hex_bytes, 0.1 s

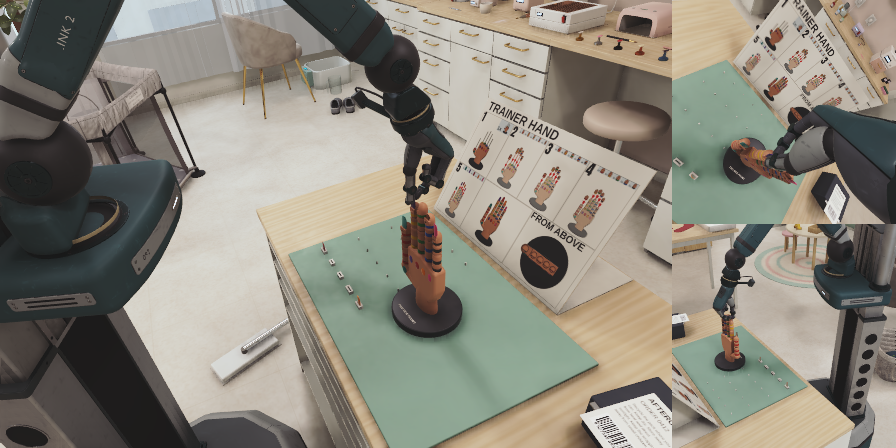R 93 427 648, -25 94 -21, 85 32 42, 0, tips 21 33 126, 20 44 117, 6 40 64. Base. Camera 685, -7 58 81, 99 12 0

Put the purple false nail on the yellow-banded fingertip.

7FA7FF7FF7F67FE812FFF800800800800800800800800800800800800
